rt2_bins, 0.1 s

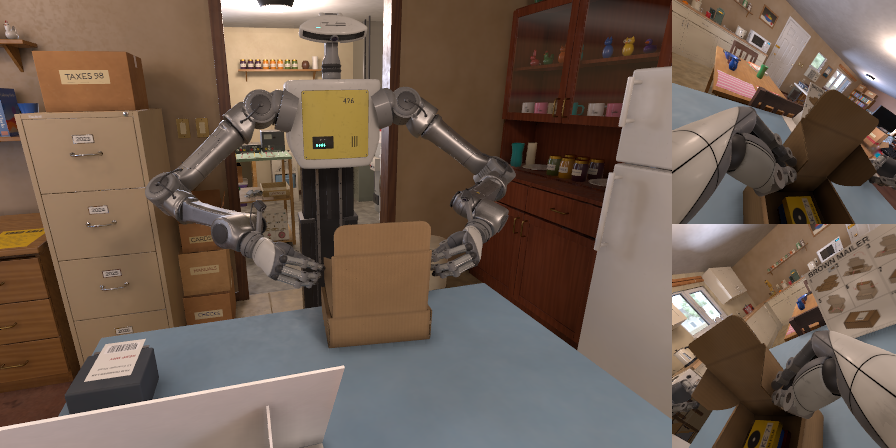R 601 -135 175, 4 92 -39, 100 -5 -1, 1, tips 17 42 134, 25 57 137, 7 60 135, -11 61 132. L 613 134 174, -4 -92 -38, -100 5 0, 2, tips 17 -40 134, 25 -56 136, 6 -60 136, -11 -62 132. Base. Camera 1403 -227 542, -94 16 -31, 18 98 -2

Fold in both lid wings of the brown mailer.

0 130 122 128 131 128 128 136 128 126 127 127 129 127 128 130 127 128 130 128 130 134 128 126 129 128 137 128 130 128 128 125 128 128 126 127 128 126 128 128 128 128
